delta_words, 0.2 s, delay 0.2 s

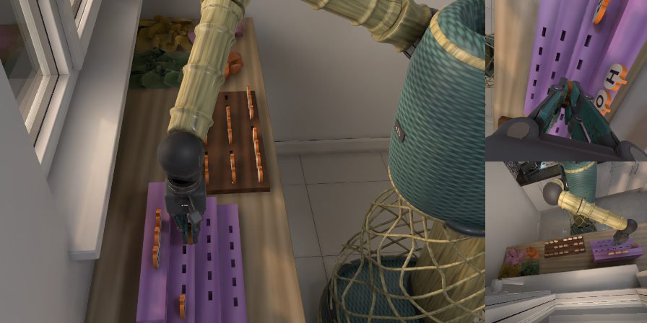R -108 861 683, 1 100 2, -100 1 -6, 7. Camera 1026, 1 69 72, 100 -1 0

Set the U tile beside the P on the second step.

R left 9 down 10 near 89 tipaway 0 close 7
